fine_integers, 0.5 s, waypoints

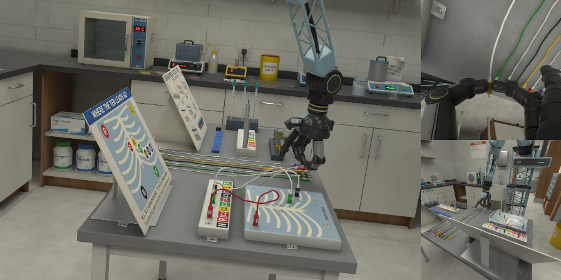R 361 -372 860, 3 -12 -99, 21 -97 12, 3, tips 0 -16 158, 30 102 173, 0 10 161, -30 101 173. Camera 908 1137 1298, -15 -96 -24, -99 13 9
36128,-37244,85962,30013,3204,207,274,0,-1557,15776,3034,10175,17322,0,1047,16058,-3034,10145,17276

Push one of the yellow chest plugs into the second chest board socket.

35845,-37118,88562,29904,4925,1257,0,0,-57,14778,3034,9809,17447,0,-1454,14260,-3034,9699,17548
